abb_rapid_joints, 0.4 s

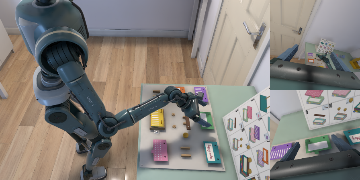R joints 17 29 -10 89 4 -56 -144, 596 -398 57, 73 -27 -62, -35 -94 -1, 108. L joints 88 41 -33 122 76 -83 -128, 436 99 562, 72 -60 -36, -54 -80 27, 110. Torso joints 435. Base. Camera 105 -922 915, 19 66 -73, 95 -30 -1
T_ROB_R: MoveAbsJ [16.6,29.1,-10.4,89.0,4.1,-56.0,-144.4], vmax, fine, tool0;
T_ROB_R: g_MoveTo 108.2;
T_ROB_L: MoveAbsJ [88.2,41.5,-33.1,121.9,75.6,-83.3,-128.0], vmax, fine, tool0;
T_ROB_L: g_MoveTo 110.0;
Set_torso [435.2];
Set_base [0.0,0.0,0.0];

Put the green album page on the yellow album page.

T_ROB_R: MoveAbsJ [18.5,28.3,-11.5,82.2,3.6,-50.9,-144.4], vmax, fine, tool0;
T_ROB_L: MoveAbsJ [88.2,41.5,-33.1,121.9,75.6,-83.3,-127.9], vmax, fine, tool0;
Set_base [-0.1,0.1,0.0];
